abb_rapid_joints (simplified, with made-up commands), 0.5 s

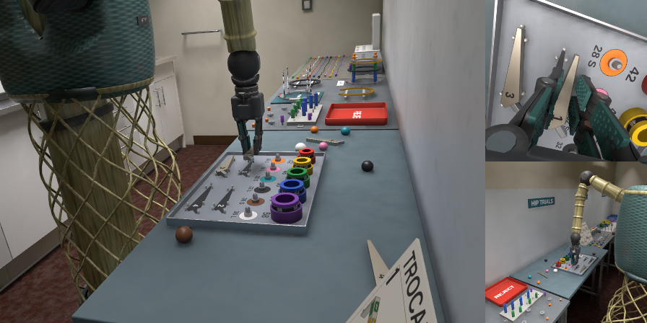R joints 119 3 15 121 -96 -15 6, 561 -120 71, 0 0 -100, 100 7 0, 19. Torso joints 819. Base. Camera 920 -1125 431, -34 87 -35, 94 33 -9
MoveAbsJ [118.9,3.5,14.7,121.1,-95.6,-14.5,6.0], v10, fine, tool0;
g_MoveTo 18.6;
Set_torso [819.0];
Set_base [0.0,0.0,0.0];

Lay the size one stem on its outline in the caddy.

MoveAbsJ [116.2,6.0,15.6,121.7,-105.0,-17.1,14.2], v50, fine, tool0;
g_MoveTo 0.0;
Set_torso [819.9];
Set_base [0.2,0.0,0.0];
